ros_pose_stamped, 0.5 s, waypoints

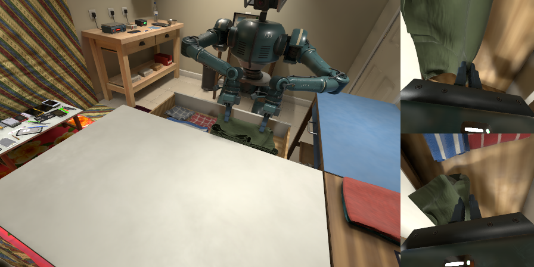R 524 0 769, 28 7 -96, -96 1 -28, 12. L 527 170 769, 29 -3 -96, -95 7 -29, 7. Base. Camera 1294 137 1275, -74 -26 -62, -38 92 7
right_pose: {position: {x: 0.5235, y: 0.0001, z: 0.7689}, orientation: {x: -0.698, y: 0.700, z: -0.077, w: 0.126}}
right_gripper: {position: 0.0121}
left_pose: {position: {x: 0.5269, y: 0.1705, z: 0.7689}, orientation: {x: -0.672, y: 0.726, z: -0.111, w: 0.097}}
left_gripper: {position: 0.0073}
base: {forward: 0.0000, left: 0.0000, turn_left: 0.000}

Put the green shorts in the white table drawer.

right_pose: {position: {x: 0.4804, y: 0.0010, z: 0.7287}, orientation: {x: -0.700, y: 0.702, z: -0.069, w: 0.112}}
right_gripper: {position: 0.0092}
left_pose: {position: {x: 0.4833, y: 0.1711, z: 0.7287}, orientation: {x: -0.673, y: 0.728, z: -0.097, w: 0.085}}
left_gripper: {position: 0.0052}
base: {forward: 0.0002, left: 0.0001, turn_left: 0.000}
